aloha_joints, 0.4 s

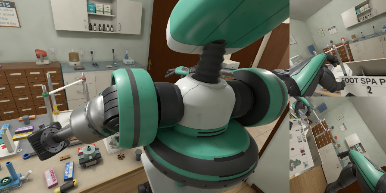R joints 107 79 -109 121 59 -24 10, 522 -218 453, 57 1 -82, 58 71 41, 96, tips 15 -12 123, 24 106 124, 6 107 125, -10 40 66, -21 39 59. L joints 30 51 -51 121 -13 -81 101, 521 223 323, 57 0 -82, -67 -57 -47, 56, tips 15 -11 124, 24 -82 125, 6 -82 125, -10 -41 66, -21 -39 60. Torso joints 417. Base. Camera -298 278 772, 84 -31 -44, -30 -95 8
[0.519, 0.883, -0.896, 2.113, -0.224, -1.410, 1.756, 0.58, 0.015, -0.011, 0.124, 0.024, -0.082, 0.125, 0.006, -0.082, 0.125, -0.010, -0.041, 0.066, -0.021, -0.039, 0.060, 1.866, 1.374, -1.900, 2.119, 1.031, -0.425, 0.170, 1.00, 0.015, -0.012, 0.123, 0.024, 0.106, 0.124, 0.006, 0.107, 0.125, -0.010, 0.040, 0.066, -0.021, 0.039, 0.059, 0.417, 0.000, 0.000, 0.000]

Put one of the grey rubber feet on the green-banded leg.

[0.521, 0.877, -0.898, 2.114, -0.227, -1.416, 1.753, 0.58, 0.015, -0.011, 0.124, 0.024, -0.082, 0.125, 0.006, -0.083, 0.125, -0.010, -0.041, 0.066, -0.021, -0.039, 0.060, 1.867, 1.380, -1.902, 2.117, 1.041, -0.421, 0.158, 1.00, 0.016, -0.012, 0.123, 0.024, 0.106, 0.124, 0.006, 0.107, 0.125, -0.010, 0.040, 0.066, -0.022, 0.039, 0.059, 0.417, 0.020, 0.058, -0.118]
